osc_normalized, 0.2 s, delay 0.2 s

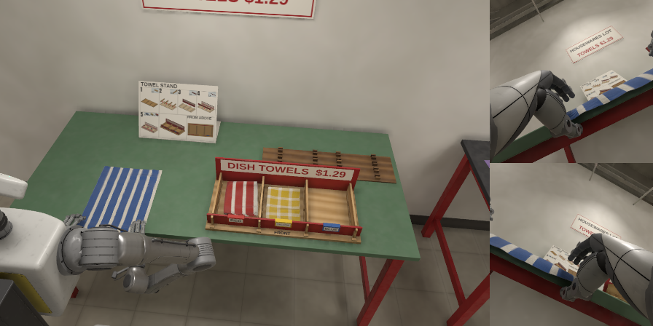R 454 -144 6, 89 21 -41, 42 0 91, 60, tips 12 12 134, 25 88 135, 6 88 135, -11 89 131. L 454 101 5, 89 -21 -42, -42 0 -91, 60, tips 12 -12 134, 25 -88 135, 7 -88 135, -11 -89 131. Base. Camera -464 -684 1363, 71 7 -70, 11 -99 1

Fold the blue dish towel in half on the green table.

[-0.009, -0.004, 0.008, 0.000, 0.000, 0.000, 0.09, 0.003, 0.015, 0.000, 0.000, -0.020, 0.000, 0.000, -0.020, 0.000, 0.000, -0.020, 0.000, -0.006, -0.002, 0.008, 0.000, 0.000, 0.000, 0.10, 0.003, -0.015, 0.000, 0.000, 0.020, 0.000, 0.000, 0.020, 0.000, 0.000, 0.020, 0.000, 0.000, 0.000, 0.000]
